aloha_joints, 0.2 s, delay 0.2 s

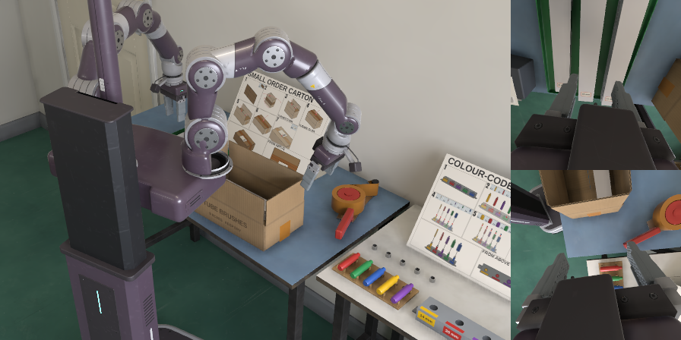R joints 56 2 60 80 18 55 -147, 276 -406 1032, 7 35 -93, 98 -21 -1, 94. L joints 7 34 41 67 0 39 -24, 500 240 952, -1 -1 -100, -29 -96 1, 55. Torso joints 804. Base. Camera -1112 -998 2014, 73 42 -54, 50 -87 0
[0.119, 0.587, 0.716, 1.174, 0.007, 0.677, -0.423, 0.59, 0.976, 0.026, 1.046, 1.396, 0.315, 0.960, -2.558, 1.00, 0.804, 0.000, 0.000, 0.000]

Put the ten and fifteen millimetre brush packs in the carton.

[0.149, 0.613, 0.701, 1.148, -0.010, 0.685, -0.385, 0.59, 0.974, 0.025, 1.046, 1.398, 0.314, 0.959, -2.556, 1.00, 0.804, 0.000, 0.000, 0.001]
